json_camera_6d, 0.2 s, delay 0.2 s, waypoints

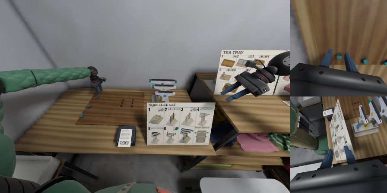R 397 -3 472, -62 57 54, 2 -68 73, 36. L -439 -51 940, 1 73 68, -26 66 -71, 38. Base. Camera 695, 0 -73 -68
{"right": {"position": [0.397, -0.003, 0.472], "rotation": [-0.787, -0.463, -0.407, 0.021, -0.680, 0.733], "gripper": 0.036}, "left": {"position": [-0.439, -0.051, 0.940], "rotation": [0.965, 0.171, -0.197, -0.261, 0.657, -0.708], "gripper": 0.038}, "base": [0.000, 0.000, 0.000]}

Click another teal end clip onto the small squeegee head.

{"right": {"position": [0.397, -0.003, 0.472], "rotation": [-0.792, -0.455, -0.408, 0.009, -0.677, 0.736], "gripper": 0.036}, "left": {"position": [-0.489, -0.023, 0.967], "rotation": [0.961, 0.182, -0.210, -0.278, 0.653, -0.705], "gripper": 0.038}, "base": [0.000, 0.000, 0.000]}
